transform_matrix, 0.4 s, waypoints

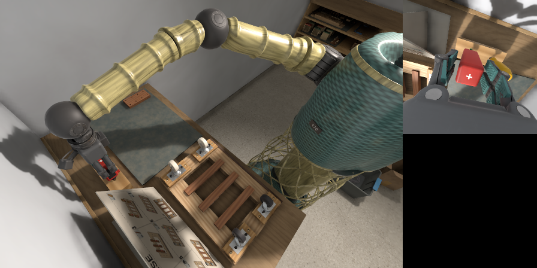R 993 -94 1063, 1 0 -100, 44 -90 1, 60. Base. Camera 821 259 1652, -25 -52 -81, -94 33 8
matrix: 0.900 0.435 0.008 0.993 0.435 -0.900 -0.002 -0.094 0.006 0.005 -1.000 1.063; gripper: 0.060
base: 0.000 0.000 0.000

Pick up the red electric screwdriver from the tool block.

matrix: 0.900 0.435 0.010 0.993 0.435 -0.900 -0.002 -0.094 0.008 0.006 -1.000 1.051
